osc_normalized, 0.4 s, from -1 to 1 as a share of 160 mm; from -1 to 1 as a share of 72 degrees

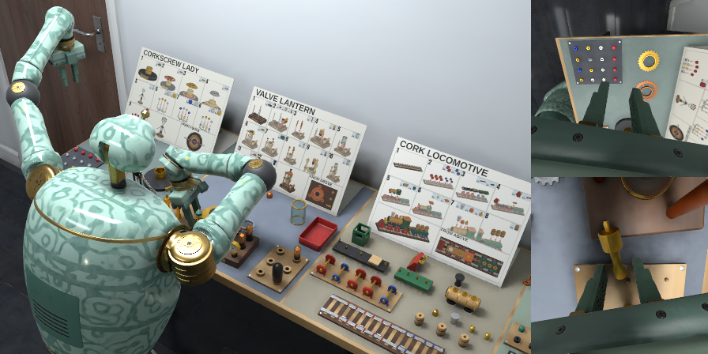R 431 7 27, 4 -26 -96, -98 -19 0, 34. L 516 579 284, -1 0 -100, 97 -26 -1, 28. Base. Camera -683 -953 1299, 67 43 -60, 55 -84 2

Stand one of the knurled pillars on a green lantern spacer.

[0.000, -0.005, 0.002, 0.006, -0.001, 0.000, 1.00, 0.000, 0.000, 0.000, 0.000, 0.000, 0.000, 0.49, 0.000, 0.000, 0.000]
